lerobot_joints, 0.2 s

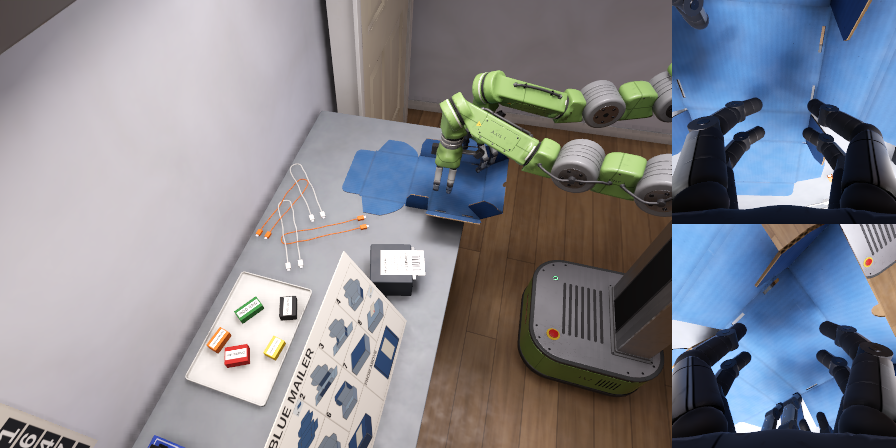R joints -16 12 61 37 52 -139 -72, 574 -57 85, 3 -1 -100, -78 62 -2, 79, tips 19 -48 147, 18 47 147, -18 47 147, -18 -49 146. L joints -14 34 37 36 49 -133 -25, 638 62 86, 2 0 -100, -4 100 0, 48, tips 19 33 146, 18 -31 146, -18 -30 146, -18 31 146. Torso joints 682. Base. Camera 579 966 1036, 27 -55 -79, -94 -32 -9
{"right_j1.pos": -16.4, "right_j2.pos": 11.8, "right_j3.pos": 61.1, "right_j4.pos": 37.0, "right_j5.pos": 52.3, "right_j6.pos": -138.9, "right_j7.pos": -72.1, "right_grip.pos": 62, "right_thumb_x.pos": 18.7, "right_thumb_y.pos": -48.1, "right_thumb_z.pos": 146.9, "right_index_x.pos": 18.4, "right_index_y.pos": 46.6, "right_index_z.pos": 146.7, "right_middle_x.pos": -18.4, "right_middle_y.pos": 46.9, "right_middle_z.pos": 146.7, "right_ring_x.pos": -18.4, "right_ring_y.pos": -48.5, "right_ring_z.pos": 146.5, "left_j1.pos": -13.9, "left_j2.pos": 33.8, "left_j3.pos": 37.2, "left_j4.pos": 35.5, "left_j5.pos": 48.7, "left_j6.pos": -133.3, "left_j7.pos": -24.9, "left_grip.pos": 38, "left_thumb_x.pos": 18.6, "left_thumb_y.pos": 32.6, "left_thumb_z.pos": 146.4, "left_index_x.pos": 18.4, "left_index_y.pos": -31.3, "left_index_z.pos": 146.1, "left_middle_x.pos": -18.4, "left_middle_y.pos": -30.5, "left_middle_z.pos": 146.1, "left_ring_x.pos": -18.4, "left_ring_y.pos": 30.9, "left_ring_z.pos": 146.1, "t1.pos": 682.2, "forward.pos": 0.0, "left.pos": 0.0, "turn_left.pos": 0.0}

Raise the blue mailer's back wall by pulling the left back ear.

{"right_j1.pos": -16.8, "right_j2.pos": 16.1, "right_j3.pos": 58.6, "right_j4.pos": 31.0, "right_j5.pos": 47.9, "right_j6.pos": -132.4, "right_j7.pos": -54.2, "right_grip.pos": 63, "right_thumb_x.pos": 18.8, "right_thumb_y.pos": -47.2, "right_thumb_z.pos": 146.9, "right_index_x.pos": 18.4, "right_index_y.pos": 47.8, "right_index_z.pos": 146.6, "right_middle_x.pos": -18.4, "right_middle_y.pos": 47.2, "right_middle_z.pos": 146.7, "right_ring_x.pos": -18.4, "right_ring_y.pos": -48.6, "right_ring_z.pos": 146.4, "left_j1.pos": -10.6, "left_j2.pos": 40.6, "left_j3.pos": 31.1, "left_j4.pos": 33.7, "left_j5.pos": 45.8, "left_j6.pos": -129.2, "left_j7.pos": -30.9, "left_grip.pos": 28, "left_thumb_x.pos": 18.6, "left_thumb_y.pos": 23.6, "left_thumb_z.pos": 144.4, "left_index_x.pos": 18.4, "left_index_y.pos": -20.3, "left_index_z.pos": 144.1, "left_middle_x.pos": -18.4, "left_middle_y.pos": -19.5, "left_middle_z.pos": 144.1, "left_ring_x.pos": -18.4, "left_ring_y.pos": 19.9, "left_ring_z.pos": 144.1, "t1.pos": 682.2, "forward.pos": 0.0, "left.pos": 0.0, "turn_left.pos": 0.0}
